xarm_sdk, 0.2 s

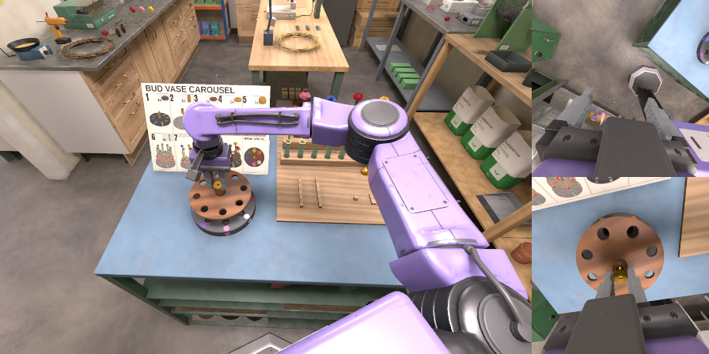R 549 -60 133, 0 1 -100, -43 -90 -1, 26. L 374 453 443, 0 0 -100, 0 -100 0, 94. Base. Head -23 50. Camera 122 -30 636, 60 -25 -76, -38 -92 0
right.set_servo_cartesian([548.9, -60.4, 132.8, -179.6, 0.1, -25.2])
right.set_gripper_position(238)
left.set_servo_cartesian([374.2, 452.8, 442.7, -180.0, 0.0, 0.0])
left.set_gripper_position(850)
base.move(0.0, 0.0, 0.0)
head.move(-22.5, 49.6)

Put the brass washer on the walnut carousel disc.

right.set_servo_cartesian([549.9, -60.7, 129.7, -179.7, 0.1, -25.2])
right.set_gripper_position(0)
left.set_servo_cartesian([374.2, 453.1, 442.5, -180.0, -0.1, 0.0])
